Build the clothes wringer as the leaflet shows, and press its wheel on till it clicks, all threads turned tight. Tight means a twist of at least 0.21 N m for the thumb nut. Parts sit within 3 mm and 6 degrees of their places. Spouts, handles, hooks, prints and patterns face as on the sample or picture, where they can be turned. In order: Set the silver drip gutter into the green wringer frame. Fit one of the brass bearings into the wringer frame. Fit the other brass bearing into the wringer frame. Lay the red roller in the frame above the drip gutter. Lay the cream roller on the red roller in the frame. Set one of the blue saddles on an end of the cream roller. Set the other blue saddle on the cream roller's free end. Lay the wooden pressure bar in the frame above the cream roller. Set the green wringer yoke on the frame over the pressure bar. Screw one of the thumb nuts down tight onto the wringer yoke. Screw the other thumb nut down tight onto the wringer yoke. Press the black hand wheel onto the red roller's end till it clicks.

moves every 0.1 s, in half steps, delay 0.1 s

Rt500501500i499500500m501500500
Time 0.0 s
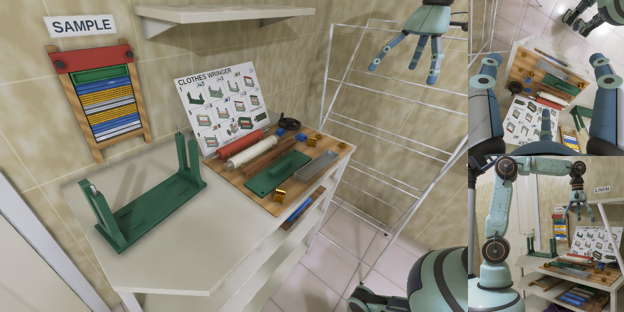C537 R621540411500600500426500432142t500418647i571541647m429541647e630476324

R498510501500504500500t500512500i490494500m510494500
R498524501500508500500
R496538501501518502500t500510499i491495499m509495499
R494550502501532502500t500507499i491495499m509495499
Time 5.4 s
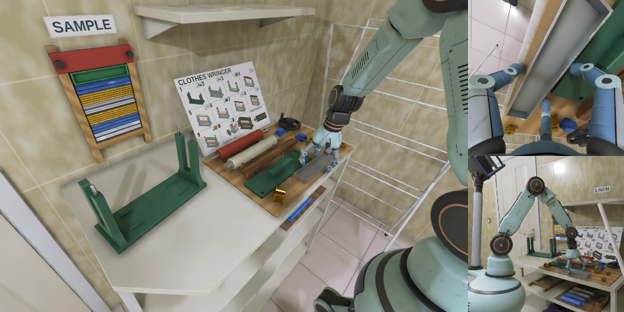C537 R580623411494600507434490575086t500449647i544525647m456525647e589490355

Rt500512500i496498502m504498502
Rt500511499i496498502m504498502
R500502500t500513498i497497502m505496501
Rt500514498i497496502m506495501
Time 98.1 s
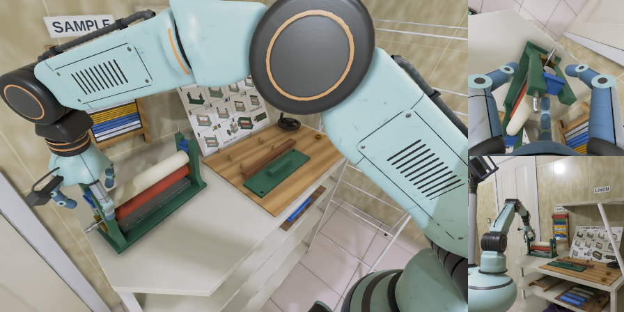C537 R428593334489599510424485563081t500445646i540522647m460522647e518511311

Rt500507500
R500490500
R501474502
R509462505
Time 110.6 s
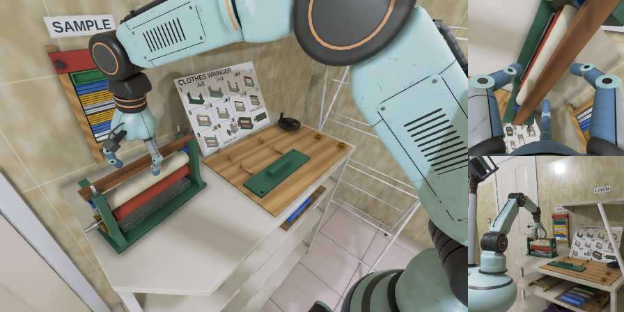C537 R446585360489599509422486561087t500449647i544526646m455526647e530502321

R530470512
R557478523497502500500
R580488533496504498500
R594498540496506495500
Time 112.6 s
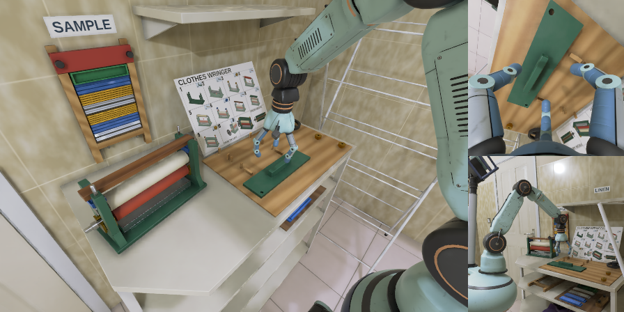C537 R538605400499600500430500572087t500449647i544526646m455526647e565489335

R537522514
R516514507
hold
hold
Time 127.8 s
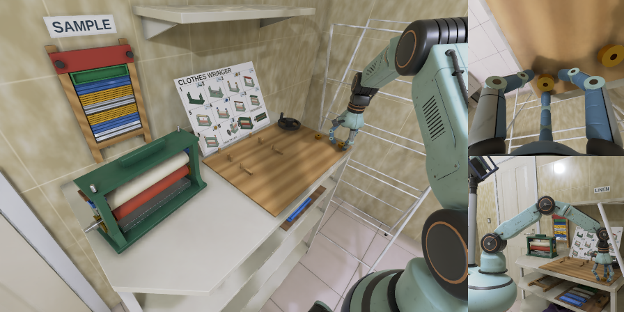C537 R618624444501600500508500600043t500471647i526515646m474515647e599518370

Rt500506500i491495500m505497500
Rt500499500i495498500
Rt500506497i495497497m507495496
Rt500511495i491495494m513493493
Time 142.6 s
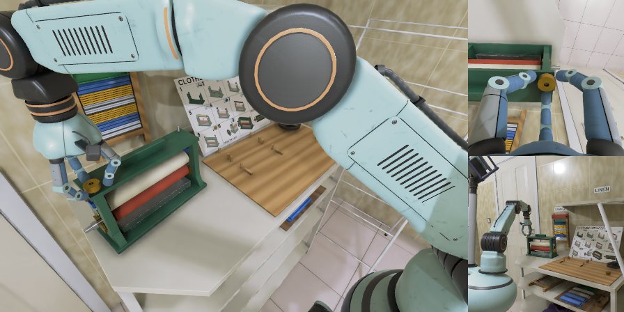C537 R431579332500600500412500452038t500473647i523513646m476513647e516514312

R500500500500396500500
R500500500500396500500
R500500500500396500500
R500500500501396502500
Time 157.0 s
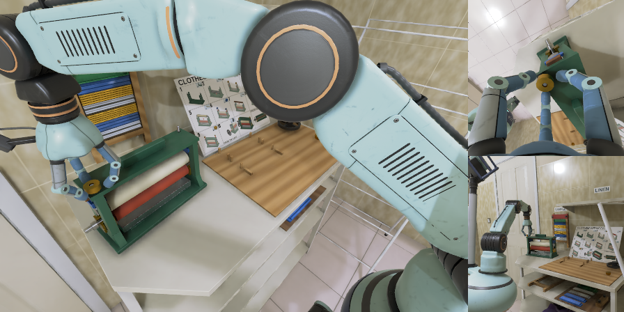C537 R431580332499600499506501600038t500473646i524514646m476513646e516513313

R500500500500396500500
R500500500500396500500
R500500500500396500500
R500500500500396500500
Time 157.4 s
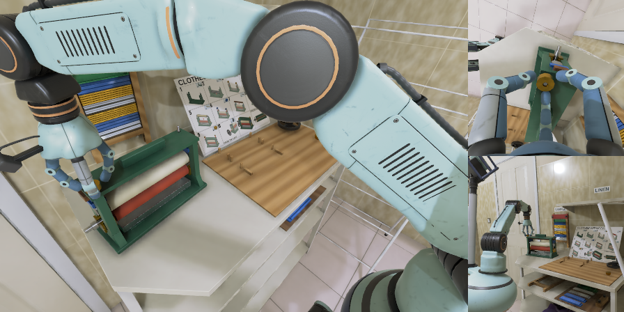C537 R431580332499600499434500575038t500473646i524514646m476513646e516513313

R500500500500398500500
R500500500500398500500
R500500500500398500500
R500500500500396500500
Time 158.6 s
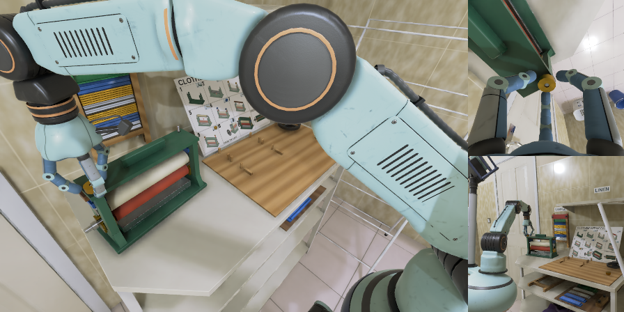C537 R431580332500600500492500400038t500473646i524514646m476513646e516514312

R500500500500396500500
R500500500500396500500
R500500500501398502500
R500500500501404502500
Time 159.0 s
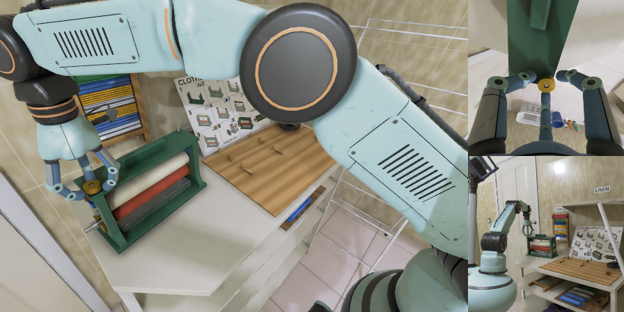C537 R431580332500600500565500424038t500473646i524514646m476513646e516514312

R500500500500440500500
hold
hold
hold
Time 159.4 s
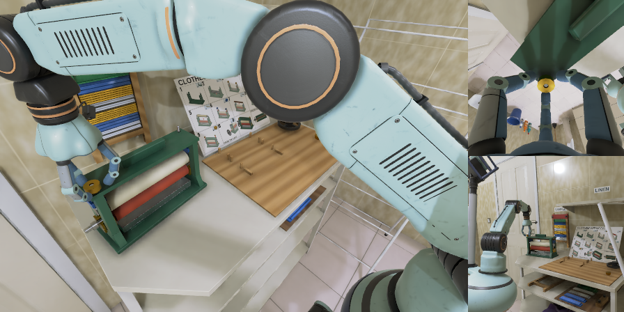C537 R431580332500600500592501461038t500473646i524514646m476513646e516513312

R500500500500502500500t500504500i496498500m504498500
R500500500500504500500
R500500500500506500500i496498500m504498500
R500500500500506500500t500504500i496498500m504498500
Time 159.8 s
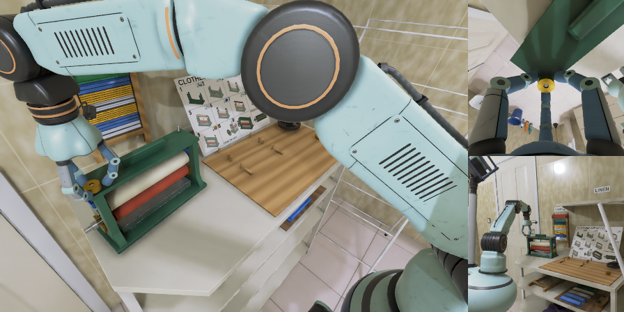C537 R431580332500600500591501459031t500477646i521512646m479512646e516513312

R500500500500506500500i496498500m504498500
R500500500500512500500t500504501i496497500m500501500
R500500500500548500500t500499500i496497500
R500500500500588500500t500502499i497498498m505497498
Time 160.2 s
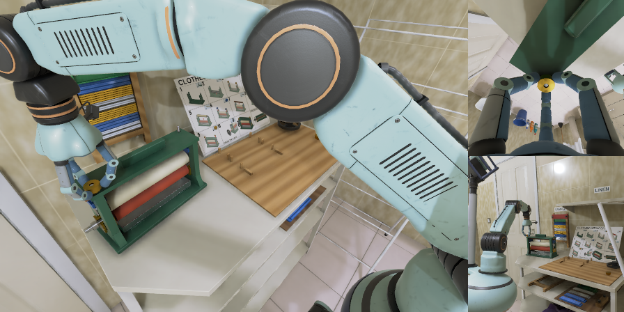C537 R431580332499600500586501450027t500479647i518510647m480512647e516513312

R500500500500608500500t500506497i492497496m510494496
R499500498500612500500t500509496i487495493m514491493
R499500498500612500500t500509496i486494493m514491493
R500500500500610500500
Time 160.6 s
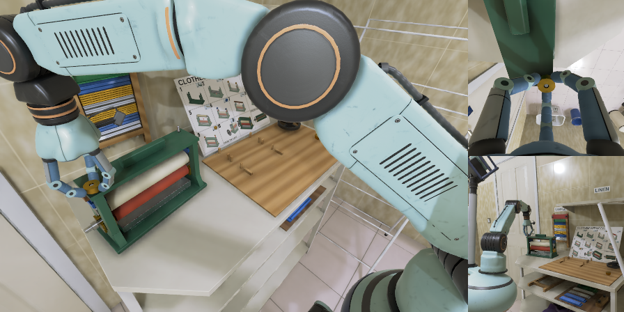C537 R431580332500600501525501403023t500481645i518507646m483511646e516513312

R498500501499612498500
R498500501499610498500i485496494m512491494
R498500501500612500500i485497493
R498500501500612500500
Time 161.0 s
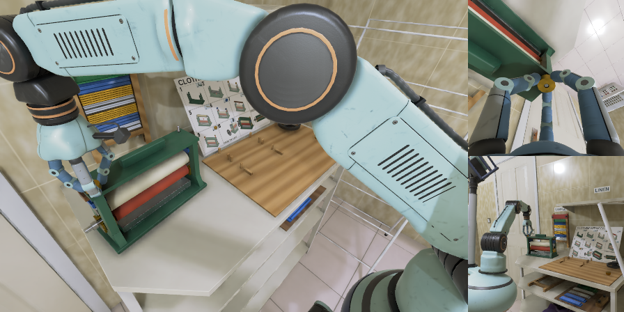C537 R431580332500600500445500416023t500482645i518506646m484512646e516514312

R498500501500612500500
R498500501500612500500
R498500501500612500500
R498500504500612500500
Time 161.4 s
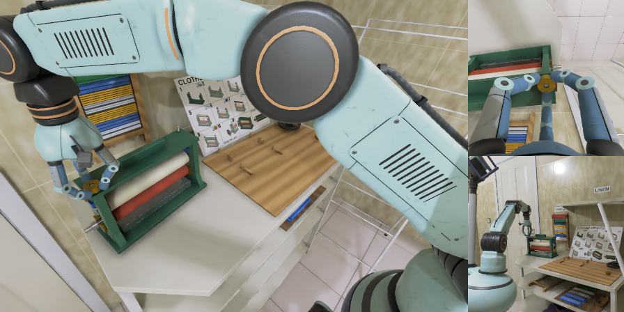C537 R431580332500600500401500485022t500481645i518506646m483511646e516514312

R498500504500612500500i484498494m511490494
R498500504500610500500
R500500503500612500500
R501500504500610500500
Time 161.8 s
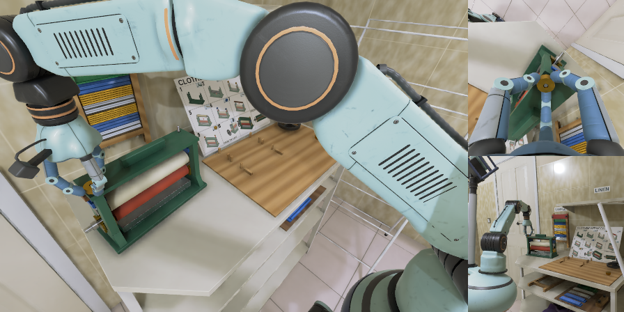C537 R431580331500600500423500564022t500481646i518506646m483510646e516514312

R501500504500610500500
R501500504500612500500
R501500504500612500500
R503500503500610500500
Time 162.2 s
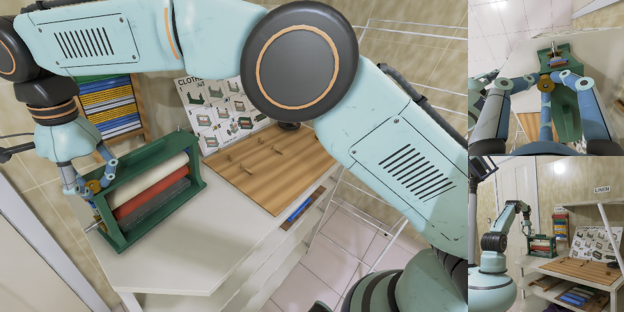C537 R431580332499600500495500600022t500481646i517506646m482510646e516513312

R503500503500610500500
R501500502500610500500
R501500502500612500500i485499494m513493494
R501500502500612500500
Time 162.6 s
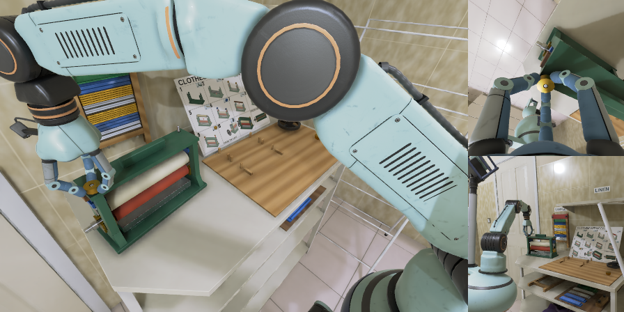C537 R431580332499600500570501571022t500481646i517507646m482510646e516513312

R501500502500612500500
R501500502500602500500
R503500500500564500500
R502500499500524500500
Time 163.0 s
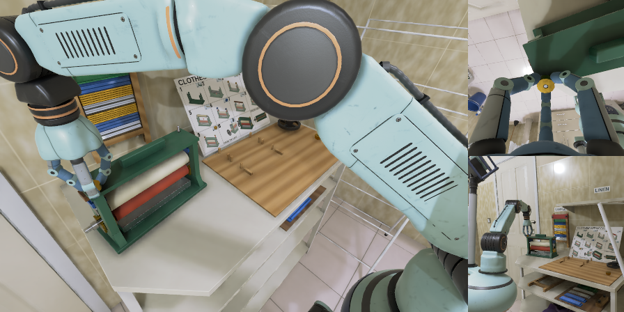C537 R431580332499600500600501502022t500481645i517507646m482511646e517513312

hold
hold
R500500500500496500500t500505498i491499496m509495496
Rt500502499i497500499m503498499
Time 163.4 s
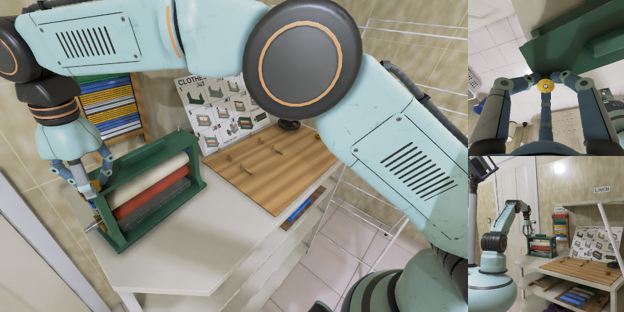C537 R431580332499600500600501498022t500481645i517507646m482511646e517513312

R500500500500494500500t500499500i501500500m499500500
R500500500500486500500t500497500i503501500m498502500
R500500500500450500500t500495500i504503500m496503500
R500500500500412500500t500494500i506505500m496503500
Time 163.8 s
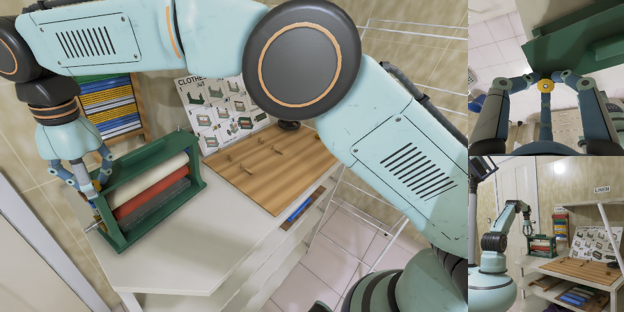C537 R431580332499600500600501509028t500478646i519508646m480512647e517513312

R500500500500394500500t500495501i504504501
R500500500500388500500t500498501m499500500
R500500500501390502500
R500500500501388502500i500501500
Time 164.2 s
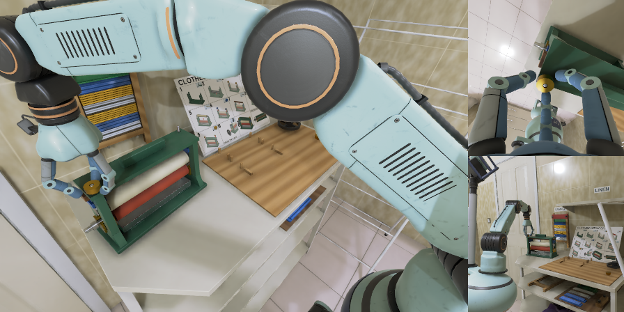C537 R431580332499600500564501577038t500473647i523513647m476514647e516513312

R500500500500388500500
R500500500500388500500
R500500500500390500500
R500500500500390500500
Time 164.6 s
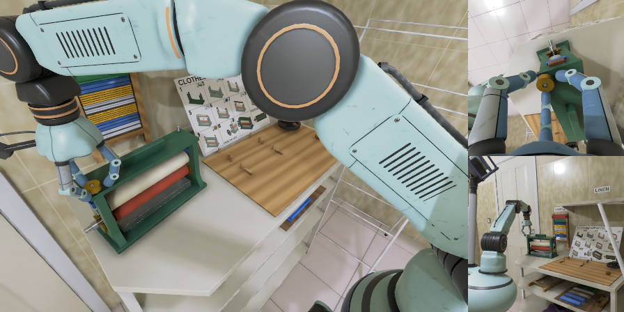C537 R431580332499600500486500599037t500473647i523513647m476513647e516513312

R500500500500390500500
R500500500500388500500
R500500500500388500500
R500500500500388500500
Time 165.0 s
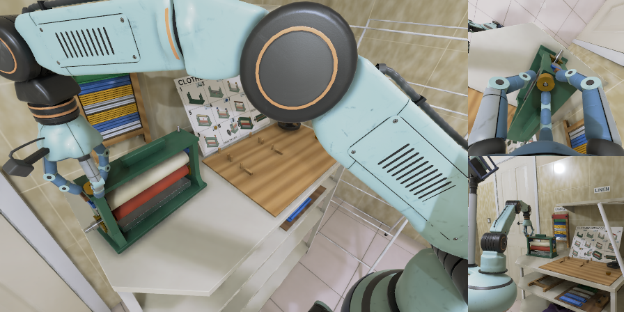C537 R431580332500600499417500556037t500473647i523513647m476513647e516514312

R500500500500388500500
R500500500500388500500
R500500500500390500500
R500500500500388500500
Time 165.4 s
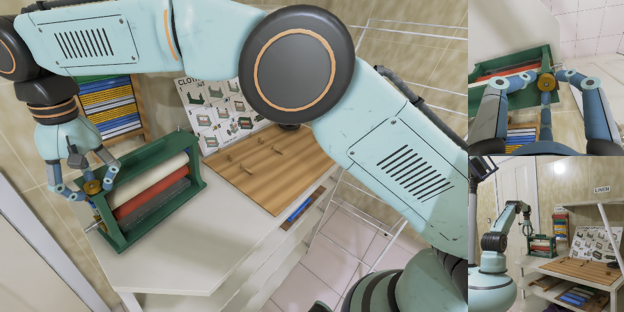C537 R431580332500600500403500476037t500473647i523513647m476513647e516514312

R500500500500390500500
R500500500501388502500
R500500500501390502500
R500500500500390500500
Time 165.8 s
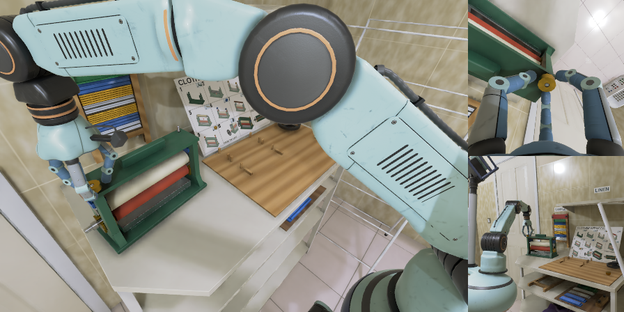C537 R431580332500600500453500412037t500473647i523513647m476513647e516514312

R500502500500390500500
R500500500500388500500
R500500500500388500500
R500500500500390500500
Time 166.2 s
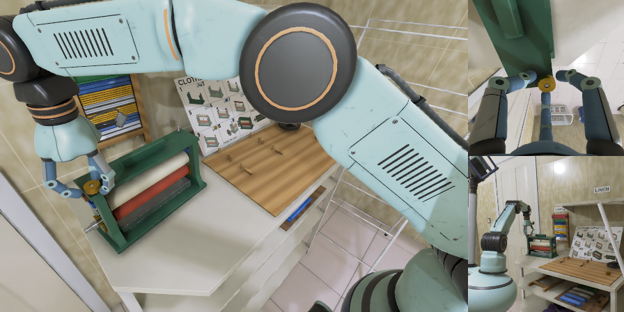C537 R431580332500600500534500406037t500473647i523513647m476513647e516514312

R500500500501390502500
R500500500501396502500
R500500500500436500500
R500500500500476500500
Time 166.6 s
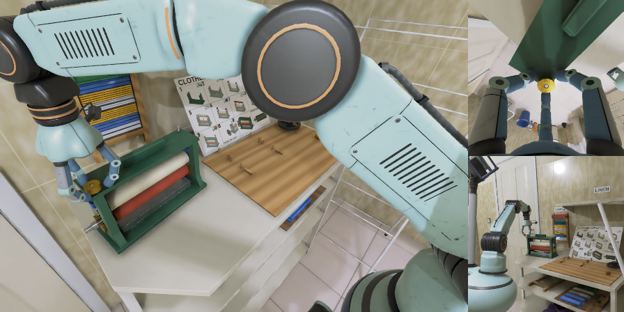C537 R431580332499600501590501455037t500473647i523513647m477513647e516513312

hold
hold
R500498500500504500500t500505500i495497500m505498500
hold
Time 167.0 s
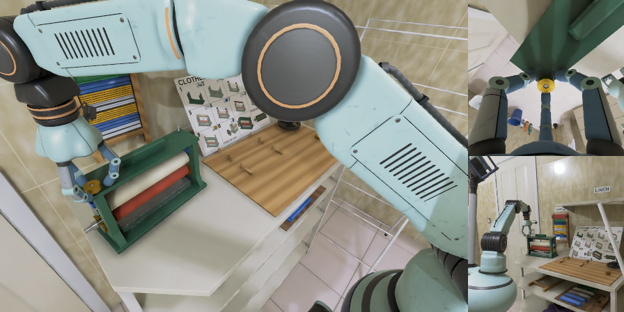C537 R431580332499600501591501459037t500474647i523513647m477513647e516513312

R500500500500506500500t500505500i495497500m505497500
R500502500500506500500t500505500i495497500m502499500
R500500500500506500500t500505500i495497500m500500499
R500500500500512500500t500501499i498499499m502498499
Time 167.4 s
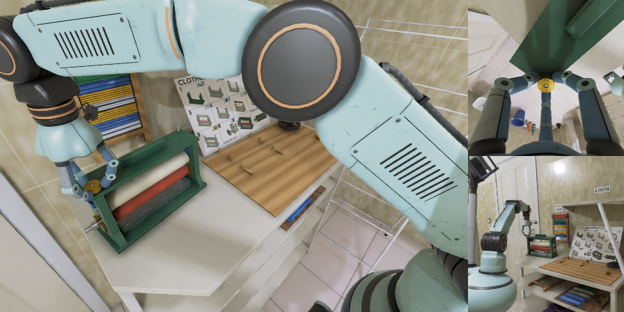C537 R431580332499600501590501456026t500480647i518510647m480512647e516513312

R500502500500544500500t500510495i487492492m515491493
R500502500500580500500t500518490i477487485m524486486
R500500500500596500500t500519491i476487485m524486486
R500498500500600500500t500519490i475487484m524486485
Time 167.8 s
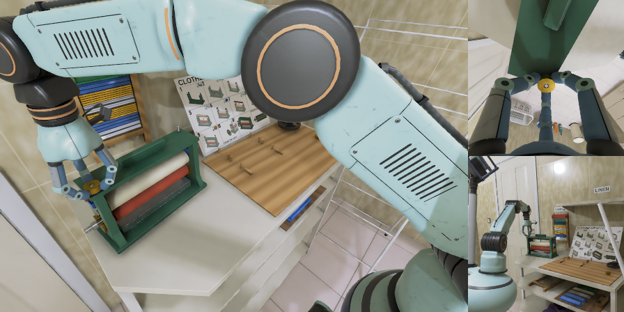C537 R431580332500600501564501423023t500481646i517509646m483510646e516513312

R500498500500602500500t500521489i472485481m526484483
R500498500500602500500t500523487i469484478m529483480
R500498500500600500500t500525486i467483476m530482479
R500498500500600500500
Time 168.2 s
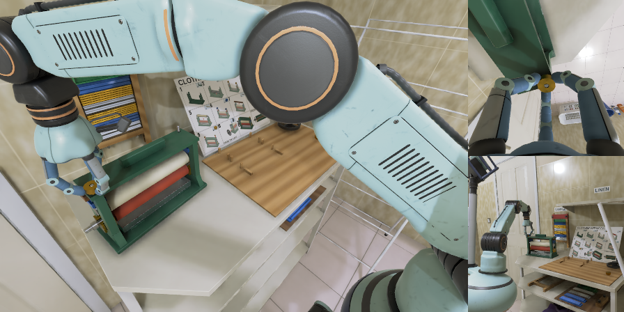C537 R431580332500600501494501400022t500482646i517509646m483510646e516514312

R500498500498600501500m529483479
R498498501498598501500
R498498501500580500500
R498498501500564500500
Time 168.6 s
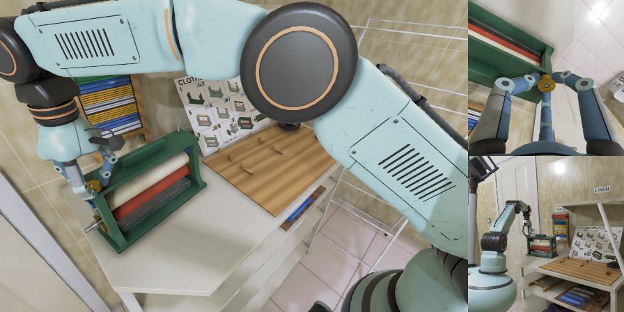C537 R431581332500600500429500429022t500482646i517509646m484510646e516514312

R498498501500554500500
R498498501500552500500
R498498501500552500500
R498498501500552500500
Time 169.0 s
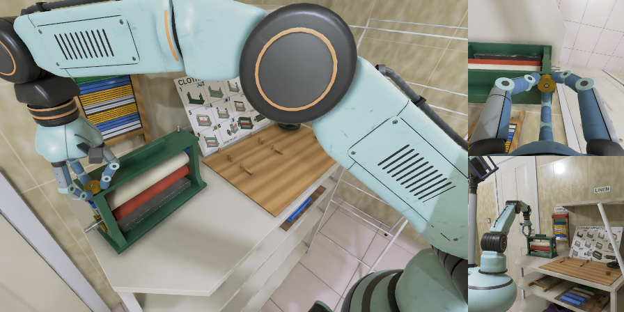C537 R431581332500600500407500464022t500482646i517508646m484510646e516514312

R498498501500552500500
R498498501500552500500i466486476m527482480
R498498501500552500500
R498498501500552500500
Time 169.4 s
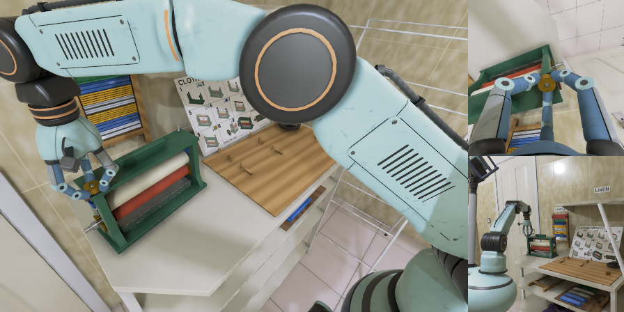C537 R431581332500600499400500502022t500482646i519506646m486512645e516514312

R498498501500554500500i464490476m524478481
R498498501500554500500i463493476m523476480
R498498501500552500500t501524486m521474481
R498498501501552502500t501524486i462495477m521473481
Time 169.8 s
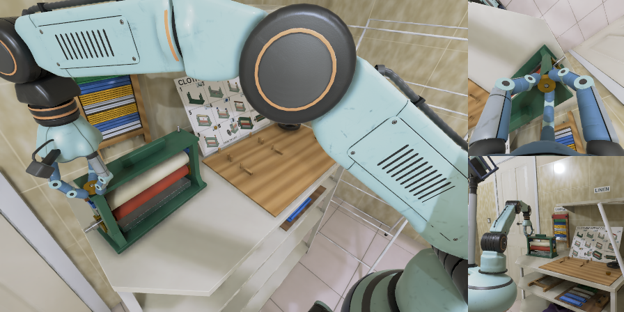C537 R431581332500600499408501540021t500482646i519502645m488515645e516514312

R498498504501554502500i462497476m521472480
R498498504500552500500
R498498504500540500500t501524486i462499477m520470480
R498498504500526500500
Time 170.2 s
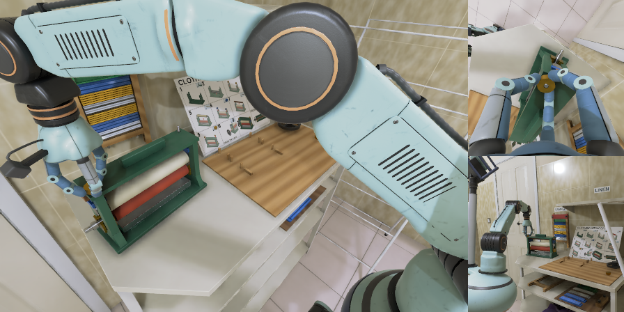C537 R431581331500600499429500571021t500482646i518502645m487514645e516514312

R501498504500518500500
R501498504500518500500t501524486i463498477m522471478
R501498504500518500500t501524486i462499477m522470478
R501498504500520500500t501524486
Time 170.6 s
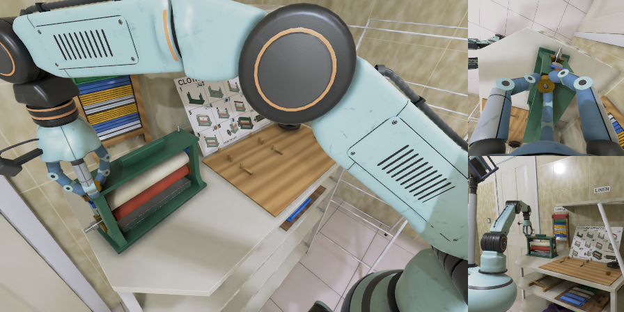C537 R431581331500600499440501580020t500482646i517504645m485513646e516514312

R502498506500532500500t501524486i462500477m522469478
R502498506500544500500t501524486
R502498506500538500500t501524486
R502498506500528500500t501524486i462501477m522468478
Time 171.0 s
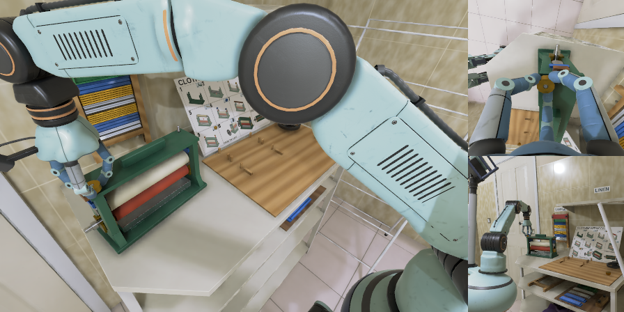C537 R431581331500600499462501592020t500482646i516504645m485513646e516514312

R501500502500496500500t502524486i462502477m521467477
Rt502524486
Rt502524486i462502477m521467477
Rt502524486i462502477
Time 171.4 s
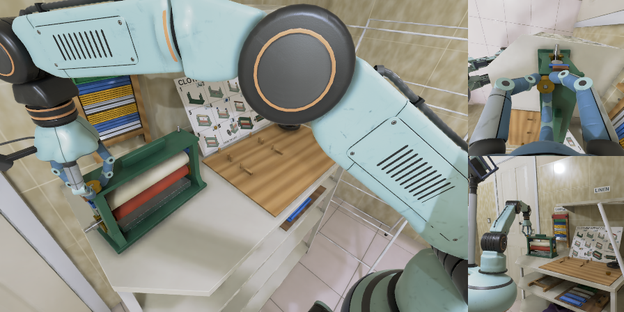C537 R431581331500600499462500592020t500482646i516505645m483512646e516514312

Rt502524486
Rt501519489i468496480m520473481
R503498503500498500500t501508497i488498495m508489495
R503498503500492500500t500499500i501500500m500501500
R503498503500488500500t500497500i502502500m498501500
R501498502500488500500t500496500i503504500m496502500
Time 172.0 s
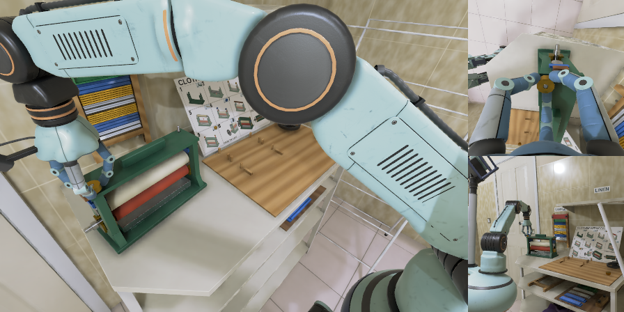C537 R431581331500600500458500591024t500480646i518504646m482513647e516514312

R501488502t500489500i509510500m490504500
R501474502t500489500i510511500m492503500
R505468503t500493500i506507500m495501500
R515472509t500499500
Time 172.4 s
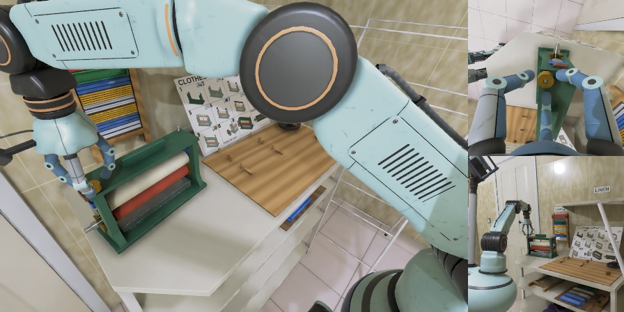C537 R431577332500600500454500589045t500469646i526514646m474516646e516514312

R534482524500502500500
R555492540
R573502552500504500500
R584510560498504501500
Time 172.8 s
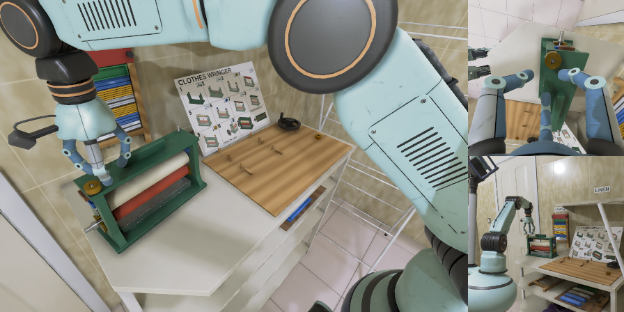C537 R440574338500600500455500589046t500469646i527516646m473515646e522507314

R586514562498506501500
R587518564500506500500
R585520565500506500500
R585520565500508500500
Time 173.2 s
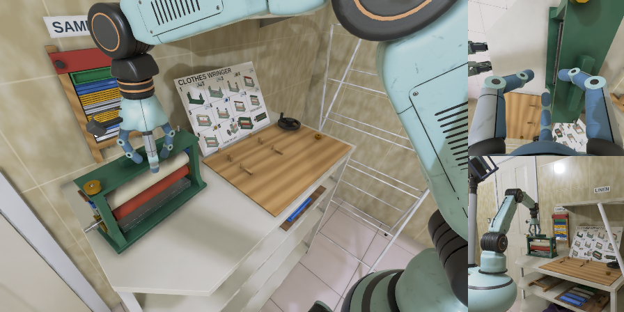C537 R459577352498600499459500591046t500469646i527516646m473515646e536495318

R584520563500508500500
R584520563498508501500
R584522563498508501500
R584522563501508502500
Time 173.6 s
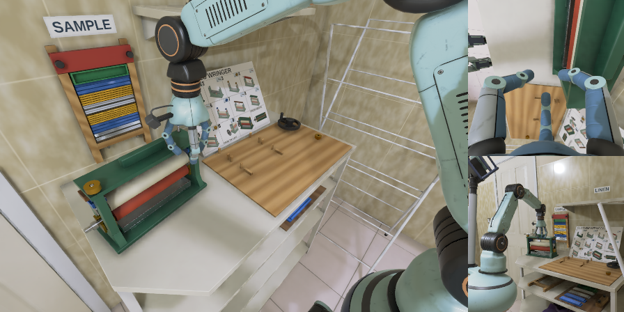C537 R478582366497600498464501593046t500469646i527516646m473515646e547490321

R583522565501508502500
R582522567498510501500
R583522569498510501500
R581522566500510500500
